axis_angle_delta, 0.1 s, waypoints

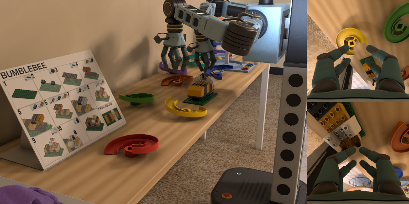R 288 53 124, -11 -17 -98, 84 -54 0, 6, tips 19 -12 131, 19 11 131, -19 11 131, -19 -11 131. L 307 390 191, -1 -1 -100, 87 -50 0, 37, tips 18 27 131, 19 -27 131, -19 -26 131, -19 26 131. Base. Camera -233 1697 492, 41 -86 -30, -90 -43 0

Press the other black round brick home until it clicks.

right position: 0.0 0.1 -0.7; rotation: 0.87 -0.47 -0.14 1.1; gripper: 0.0; thumb: 0.0 0.4 0.0; index: 0.0 -0.5 0.0; middle: 0.0 -0.4 0.0; ring: 0.0 0.5 0.0
left position: 0.0 0.0 0.0; gripper: 3.7; thumb: 0.0 0.0 0.0; index: 0.0 0.1 0.0; middle: 0.0 0.0 0.0; ring: 0.0 0.0 0.0
base: 0.0 0.0 0.0
